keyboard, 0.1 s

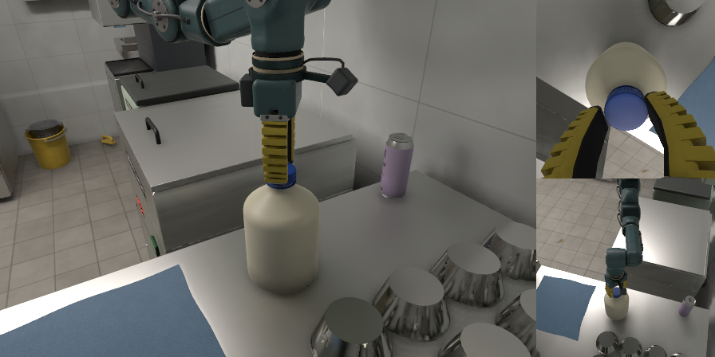R 9 247 465, 0 100 0, -18 0 -98, 43. Base. Camera 439, -2 49 87, 100 3 0

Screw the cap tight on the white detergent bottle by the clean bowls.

> z15
